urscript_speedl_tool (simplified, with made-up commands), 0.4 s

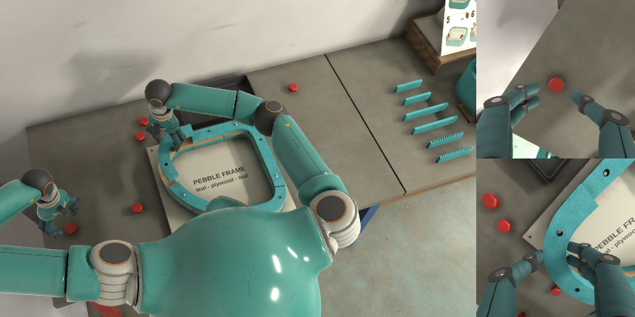R -167 1210 774, 0 100 0, 92 0 -40, 31, tips 0 -24 145, 12 23 147, -12 23 146. L -439 1254 531, 0 100 1, 57 -1 82, 48, tips 0 33 146, 12 -32 147, -12 -32 146. Base. Camera 1325, 3 86 51, 100 -4 0

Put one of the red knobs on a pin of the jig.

right: speedl(in_tool([-0.011, -0.008, 0.009, 0.00, 0.00, 0.01]), a=5)
right: rq_move(223)
right: set_thumb([0.000, 0.000, 0.000])
right: set_index([0.000, 0.000, 0.000])
right: set_middle([0.000, 0.000, 0.000])
left: speedl(in_tool([0.000, 0.002, 0.013, 0.00, 0.00, 0.00]), a=5)
left: rq_move(158)
left: set_thumb([0.000, 0.000, 0.000])
left: set_index([0.000, 0.000, 0.000])
left: set_middle([0.000, 0.000, 0.000])
set_base([0.000, 0.000, 0.000])
